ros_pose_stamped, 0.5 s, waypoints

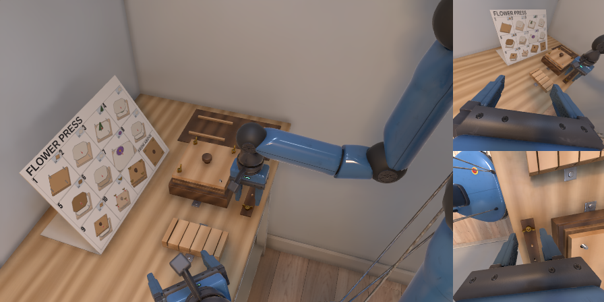R 444 -175 858, 0 0 -100, 100 0 0, 46. L 471 206 1073, 61 -61 -50, -71 -70 0, 94. Base. Camera 265 556 1757, 23 -68 -69, -95 -31 0
right_pose: {position: {x: 0.4440, y: -0.1753, z: 0.8577}, orientation: {x: 0.707, y: 0.707, z: -0.001, w: 0.002}}
right_gripper: {position: 0.0460}
left_pose: {position: {x: 0.4711, y: 0.2056, z: 1.0731}, orientation: {x: 0.800, y: -0.332, z: 0.460, w: 0.193}}
left_gripper: {position: 0.0940}
base: {forward: 0.0000, left: 0.0000, turn_left: 0.000}

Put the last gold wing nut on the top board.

right_pose: {position: {x: 0.4440, y: -0.1740, z: 0.8240}, orientation: {x: 0.708, y: 0.707, z: -0.001, w: 0.002}}
left_pose: {position: {x: 0.4719, y: 0.2058, z: 1.0724}, orientation: {x: 0.800, y: -0.332, z: 0.460, w: 0.193}}
base: {forward: 0.0001, left: -0.0001, turn_left: 0.000}
